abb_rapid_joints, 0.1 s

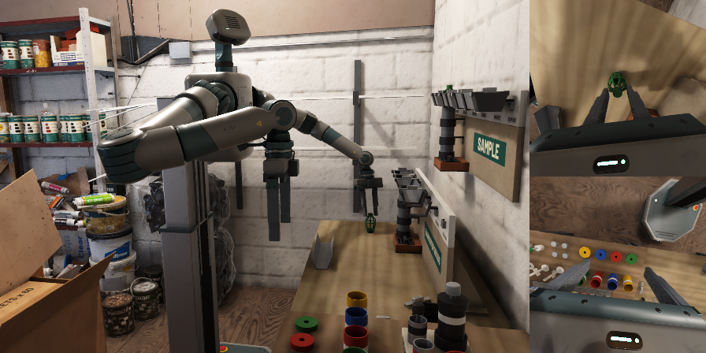R joints -31 73 37 132 82 -103 32, 339 -510 342, 0 0 -100, 0 100 0, 128. L joints 59 64 -90 75 -84 52 120, 569 525 92, 9 -20 -98, 91 41 0, 42. Torso joints 858. Base. Camera 522 -1449 640, -22 96 -18, 98 22 -3
T_ROB_R: MoveAbsJ [-30.7,73.2,36.8,131.9,82.5,-103.2,31.7], vmax, fine, tool0;
T_ROB_R: g_MoveTo 128.0;
T_ROB_L: MoveAbsJ [58.6,64.1,-89.8,75.4,-84.4,52.2,120.5], vmax, fine, tool0;
T_ROB_L: g_MoveTo 41.6;
Set_torso [857.6];
Set_base [0.0,0.0,0.0];

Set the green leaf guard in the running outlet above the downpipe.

T_ROB_R: MoveAbsJ [-30.7,73.3,36.7,131.9,82.5,-103.1,31.7], vmax, fine, tool0;
T_ROB_L: MoveAbsJ [58.6,63.9,-89.7,75.1,-84.3,52.4,120.2], vmax, fine, tool0;
T_ROB_L: g_MoveTo 17.6;
Set_base [-0.1,0.0,0.0];
